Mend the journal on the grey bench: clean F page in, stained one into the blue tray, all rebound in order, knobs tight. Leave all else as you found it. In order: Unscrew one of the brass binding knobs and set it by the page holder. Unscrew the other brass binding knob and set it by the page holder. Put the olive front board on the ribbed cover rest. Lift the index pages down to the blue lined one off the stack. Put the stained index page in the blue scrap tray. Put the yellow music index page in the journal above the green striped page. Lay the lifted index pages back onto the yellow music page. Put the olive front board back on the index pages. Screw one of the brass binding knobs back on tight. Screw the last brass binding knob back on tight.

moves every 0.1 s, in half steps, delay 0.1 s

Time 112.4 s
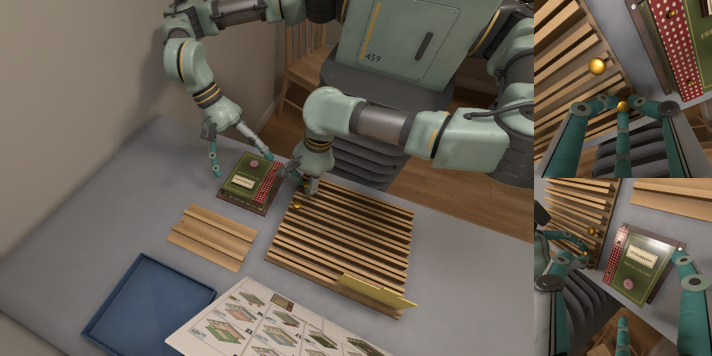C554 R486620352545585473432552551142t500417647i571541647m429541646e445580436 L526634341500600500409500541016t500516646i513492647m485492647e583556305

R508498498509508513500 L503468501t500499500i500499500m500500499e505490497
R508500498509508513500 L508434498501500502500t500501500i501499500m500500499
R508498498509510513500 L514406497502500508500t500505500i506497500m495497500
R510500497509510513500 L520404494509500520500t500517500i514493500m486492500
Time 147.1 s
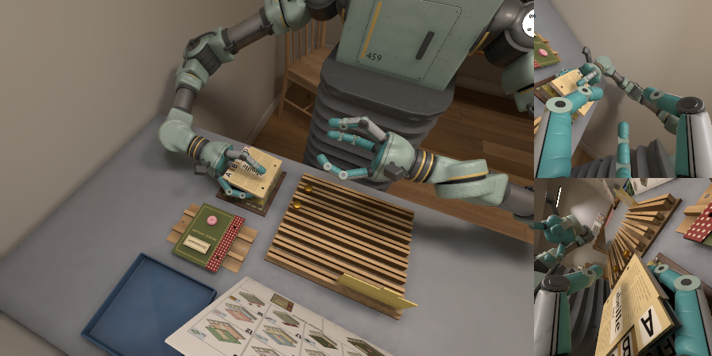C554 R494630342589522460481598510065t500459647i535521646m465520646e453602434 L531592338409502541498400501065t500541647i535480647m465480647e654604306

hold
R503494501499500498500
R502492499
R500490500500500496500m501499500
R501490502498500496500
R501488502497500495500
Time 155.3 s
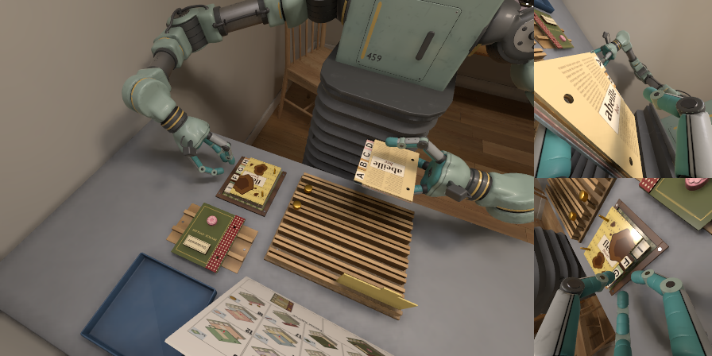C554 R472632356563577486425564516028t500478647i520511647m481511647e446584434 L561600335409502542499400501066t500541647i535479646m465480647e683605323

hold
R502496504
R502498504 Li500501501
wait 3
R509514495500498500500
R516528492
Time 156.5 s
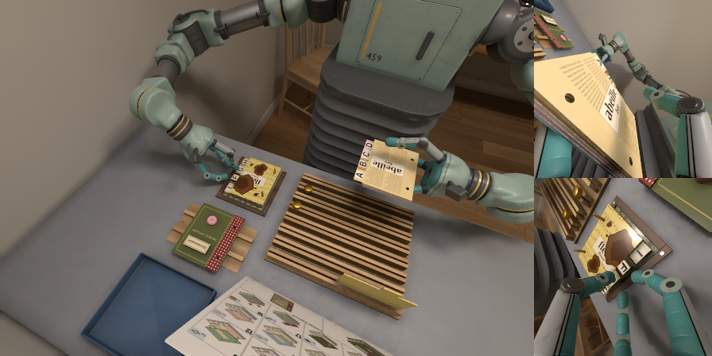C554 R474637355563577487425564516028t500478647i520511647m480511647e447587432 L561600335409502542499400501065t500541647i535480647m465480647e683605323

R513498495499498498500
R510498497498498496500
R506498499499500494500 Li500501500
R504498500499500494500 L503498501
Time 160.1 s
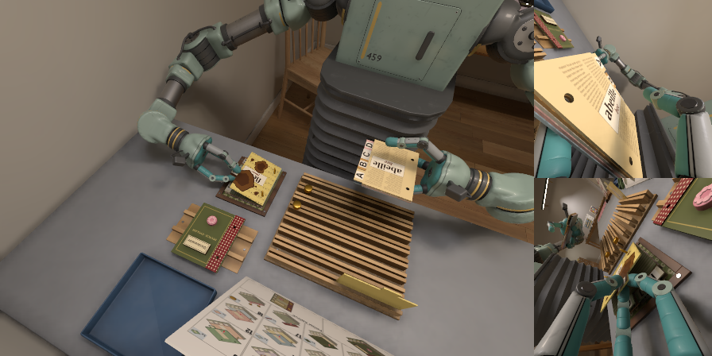C554 R479633350588530462473596512006t500491647i511507647m491506648e451599436 L561600335409502542499400501065t500541647i535479646m465480647e683605323

Ri495496499
Rt500509496i490493493m510494494
Rt500523485i474484477m528484478 Li500501500
Rt500535473i463478458m538478460
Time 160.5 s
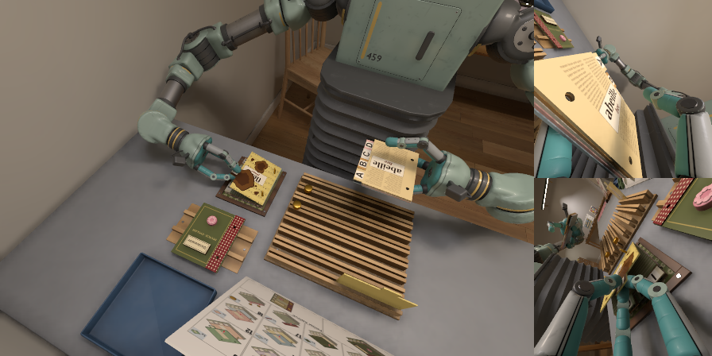C554 R479633350588530462473595512004t500489647i507505647m490506647e451599436 L561600335409502542499400501065t500541647i535480647m465480647e683605323

Rt500536470i462477454m539477455 Li500501499
hold
R501496502499500498500m537477456
R501494502497500495500
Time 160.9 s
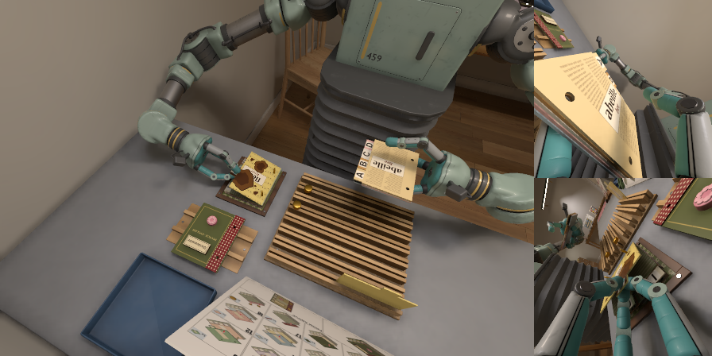C554 R479633349588530462473595512000t500493645i504504645m495504644e451599436 L561600335409502542499400501065t500541647i535480647m465480647e683605323

R499494503496500493500t500534472
R499494503495500491500 Li500500499
R499492503495500491500
R499488503496500488500
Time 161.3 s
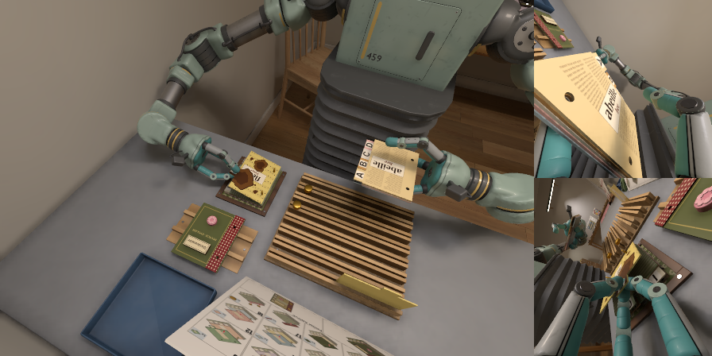C554 R479632350589526462476597510000t500493645i504504645m495504644e452600436 L561600335409502542499400501065t500541647i535480646m465480647e683605323

R501484502497500490500
R501480502496500493500 Li500501501
R501478502
R501474502
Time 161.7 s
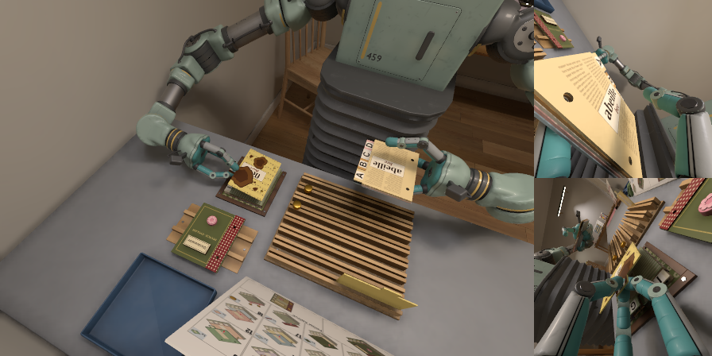C554 R478630350590520461482598508000t500493645i504504645m495504644e452601436 L561600335409502542499400501066t500541647i535480646m465480647e683605323

Li499501500
R503486501
hold
hold
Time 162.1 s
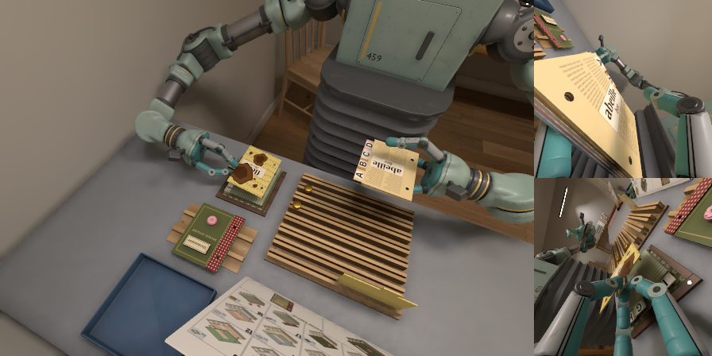C554 R478627350590519461482598507000t500493645i504504645m495504644e452600436 L561600335409502542499400501065t500541647i535480647m465480647e683605323

hold
R479468500504504507500
R458442493509510513500
R446438467516528517500e479450507
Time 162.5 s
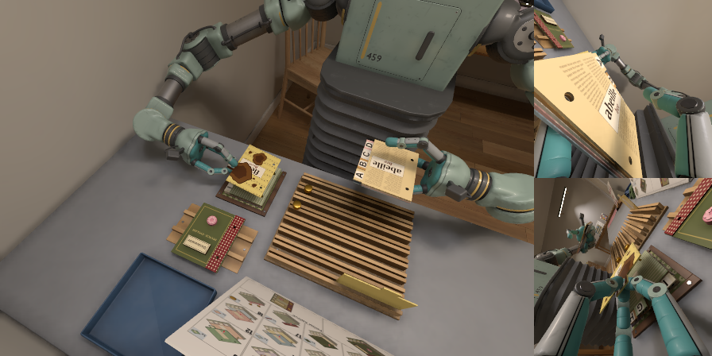C554 R478626350590520461482598508000t500493645i504504645m495504644e451599436 L561600335409502542499400501065t500541647i535480647m465480647e683605323

R455460438521544514500
R462480412524556510500
R461486398523560508500
R462490391523562508500
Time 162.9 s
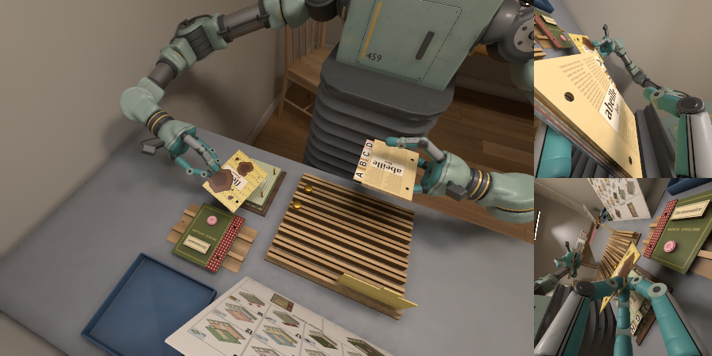C554 R468619338574535443477594527000t500493645i504504645m495504644e449592438 L561600335409502542499400501065t500541647i535480647m465480647e683605323

R461490389523562508500
R463490388523562508500
R463490388522562511500
R463490388522562511500 Li500501500
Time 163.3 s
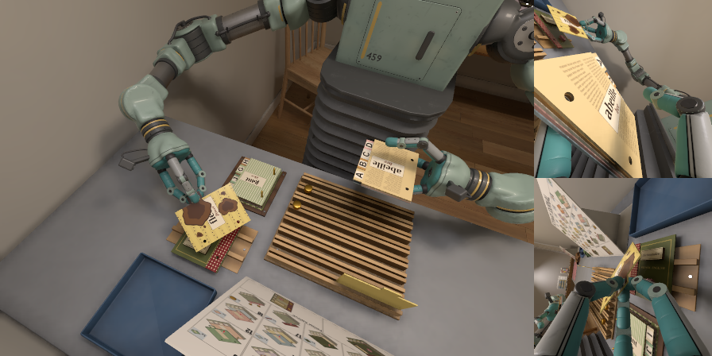C554 R460618317548547426487587547000t500493645i504504645m495504644e448590431 L561600335409502542499400501065t500541647i535480647m465480647e683605323

R465490387522562511500
R464488386521562509500
R464490386524562510500
R461490385524562510500
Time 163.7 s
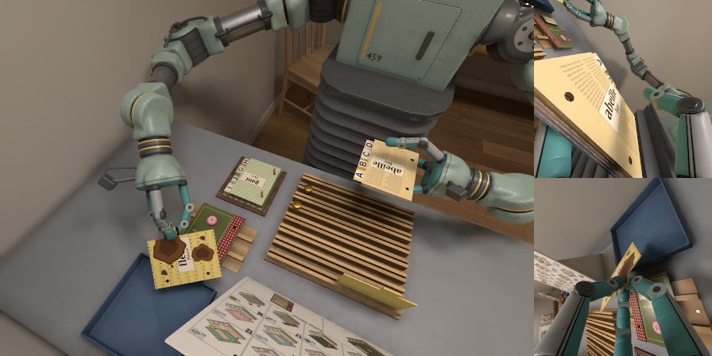C554 R453617300520558421500581559000t500493645i504504645m495504644e448585417 L561600335409502542499400501065t500541647i535480647m465480647e683605323

R461490385524562510500
R461490385522562511500
R465490392522560511500
R476490425516544509500
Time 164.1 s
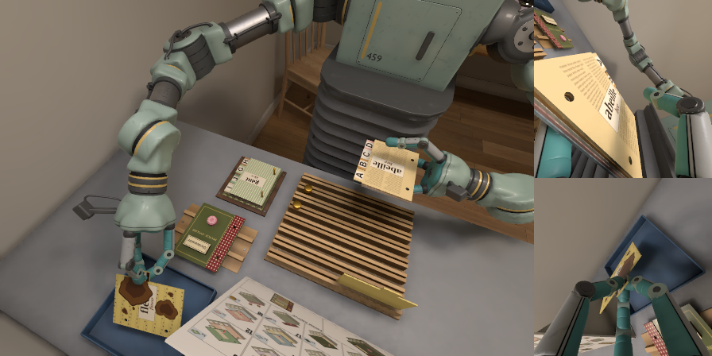C554 R444616277485570430522571567000t500493645i504504645m495504644e455579392 L561600335409502542499400501065t500541647i535480647m465480647e683605323

hold
hold
R498498505
hold
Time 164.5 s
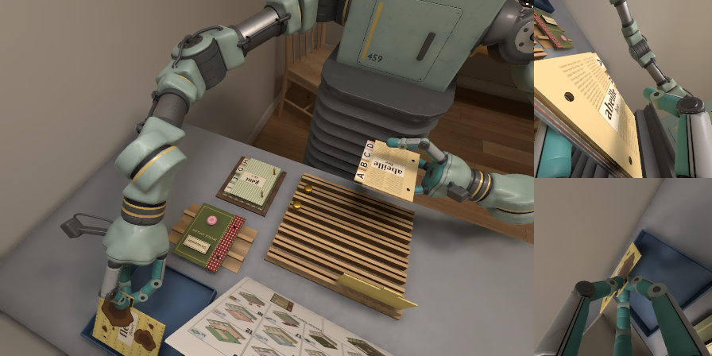C554 R441615270473573437529568567000t500493645i504504645m495504644e464574378 L561600334409502542499400501065t500541647i535480647m465480647e683604323

hold
hold
hold
hold
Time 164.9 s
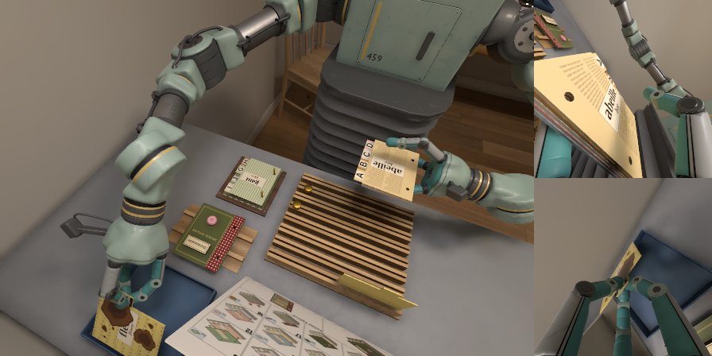C554 R441616270473573437529568567000t500493645i504504645m495504644e464574377 L561600335409502542499400501065t500541647i535480647m465480647e683604324

hold
R501516502502500499500
R500532500506500499500
R500544500
R500538500
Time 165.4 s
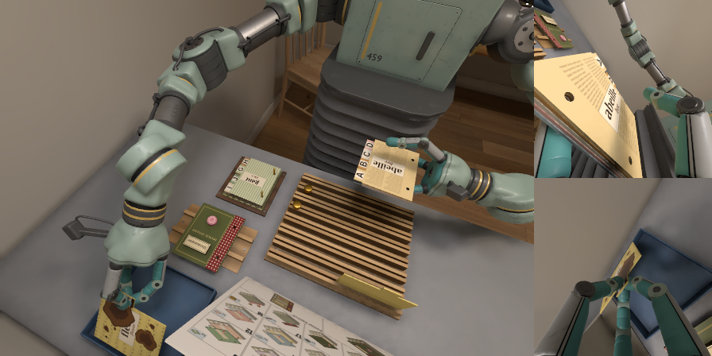C554 R441618270474574438529567568000t500493645i504504645m495504644e465575377 L561600335409502542499400501065t500541647i535480647m465480647e683604324

R499530503
R502520504
R502510504
R502506504t500527480i469480468m531481470
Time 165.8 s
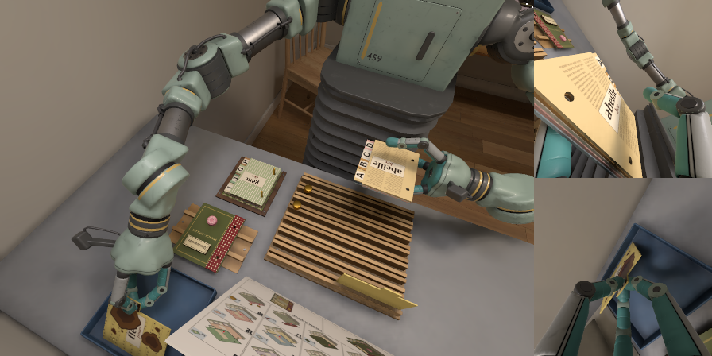C554 R441625269474575439529566569000t500493645i504504645m495504644e466578375 L561600335409502542499400501065t500541647i535480647m465480647e683604324

Rt500510495i488492492m512492492
Rt500499500i501500500m499500500
Rt500498500i502501500m498501500
Rt500497499i502501499m498501499
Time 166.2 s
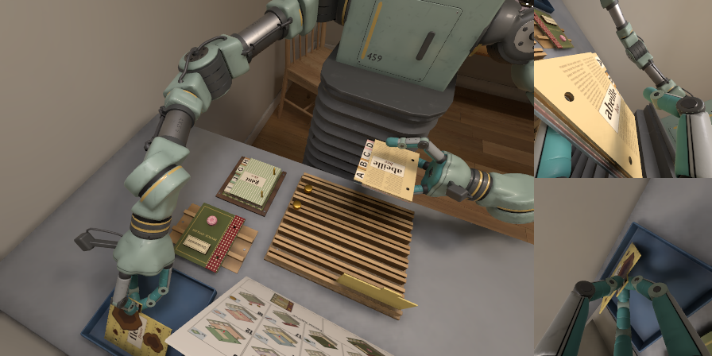C554 R441626269474575439529566569000t500491646i505505646m494505645e467579375 L561600335409502542499400501065t500541647i535480647m465480647e683604324

Rt500497499i503502499m497502499
Rt500494500i507503500m495502501
Rt500494501i507503501m494502502
Rt500496501
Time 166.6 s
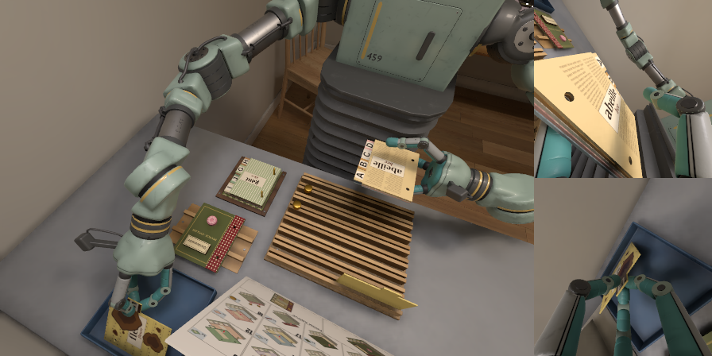C554 R441626269474575439529566569008t500487645i509507645m490507645e467579375 L561600335409502542499400501065t500541647i535480647m465480647e683604324

Ri503501501m497501501
R500498504t500496501i505502501m495503501
R505504513504500498500t500496500
R509512520507500496500t500496500i504502500m496502500
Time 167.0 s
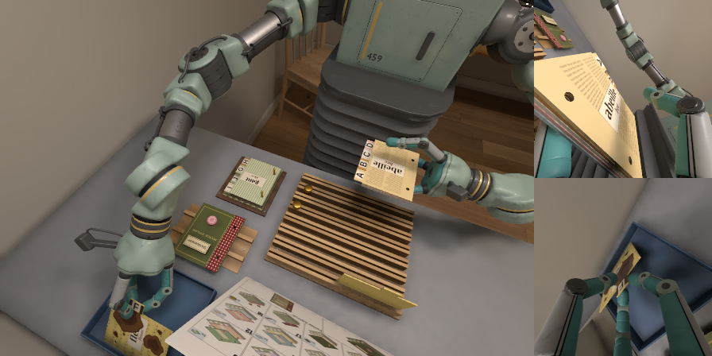C554 R441626269474575439529566569018t500482646i514509646m485509646e467579375 L561600335409502542499400501065t500541647i535480647m465480647e683604324

R511520526512500493500
R511524526517500493500
R509528525520500491500i501500500
R510530522520500491500
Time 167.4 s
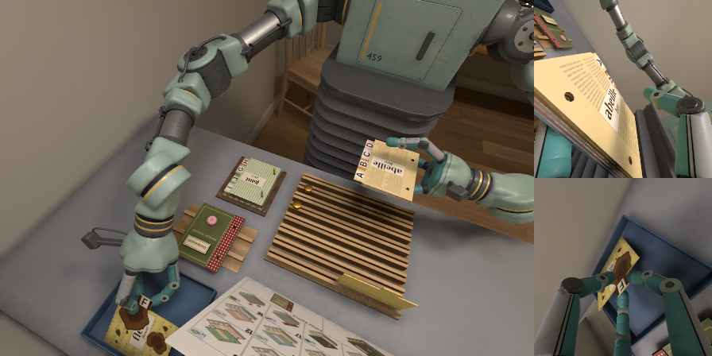C554 R443630273476579444531561573026t500479646i518511646m482511647e466579376 L561600335409502542499400501065t500541647i535480647m465480647e683604324

R508532519520500491500
R507532517519500492500
R505528513517500493500
R504524512514500492500
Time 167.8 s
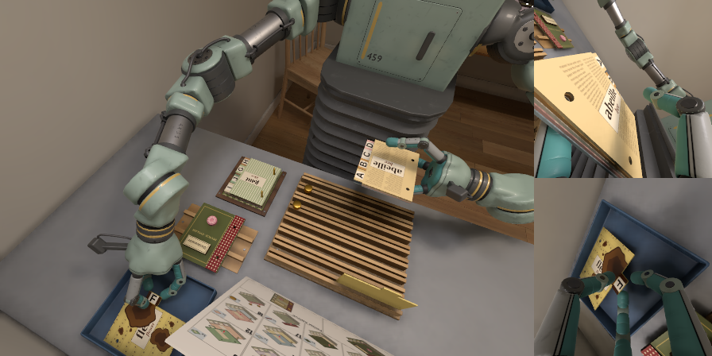C554 R444636276480587454534550580027t500479646i518511646m482511647e469578372 L561600335409502542499400501065t500541647i535480647m465480647e683604324

R506514511511500494500
R505506513509500495500
R506500515508500498500
R506494515507500496500
